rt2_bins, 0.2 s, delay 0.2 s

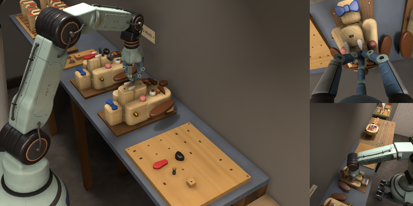R 438 233 163, 1 0 -100, 57 82 1, 3, tips 0 -10 146, 8 4 146, -8 5 146. Base. Camera -16 -933 957, 35 73 -59, 91 -42 2

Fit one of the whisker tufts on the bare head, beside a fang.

0 128 129 127 128 128 128 255 128 128 128 128 128 128 128 128 128 128 128 128
